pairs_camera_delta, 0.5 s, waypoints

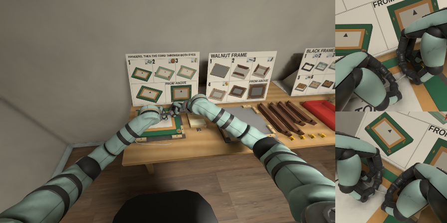R 17 19 640, -48 69 54, -31 -71 63, 0, tips 15 33 91, 16 44 92, 5 37 59. L -7 28 640, 45 50 74, 26 72 -64, 0, tips 15 -31 91, 16 -42 92, 6 -37 61. Base. Head -5 42. Camera 518, 1 -66 -75

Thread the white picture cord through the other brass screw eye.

R: position x=+0 y=+0 z=+0 grip=+5 thumb thumb_x=+0 thumb_y=-6 thumb_z=+0 index index_x=-1 index_y=+8 index_z=+0 middle middle_x=+0 middle_y=+0 middle_z=+3 | L: position x=+0 y=+0 z=+1 grip=+1 thumb thumb_x=+0 thumb_y=-2 thumb_z=-1 index index_x=+1 index_y=+3 index_z=-1 middle middle_x=+0 middle_y=+0 middle_z=-1
